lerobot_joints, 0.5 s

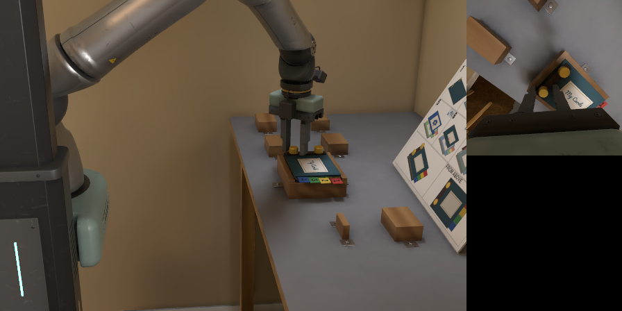R joints 99 50 48 96 -46 54 -170, 265 -504 66, 1 -1 -100, -68 -73 1, 34. Torso joints 462. Base. Camera -1010 -226 535, 93 -10 -35, -11 -99 0
{"j1.pos": 99.0, "j2.pos": 50.3, "j3.pos": 48.5, "j4.pos": 96.4, "j5.pos": -45.6, "j6.pos": 54.0, "j7.pos": -169.8, "grip.pos": 31, "t1.pos": 462.0, "forward.pos": 0.0, "left.pos": 0.0, "turn_left.pos": 0.0}

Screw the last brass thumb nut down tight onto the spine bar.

{"j1.pos": 98.9, "j2.pos": 50.1, "j3.pos": 48.4, "j4.pos": 96.6, "j5.pos": -45.1, "j6.pos": 54.5, "j7.pos": -169.0, "grip.pos": 0, "t1.pos": 462.0, "forward.pos": 0.0, "left.pos": 0.0, "turn_left.pos": 0.0}
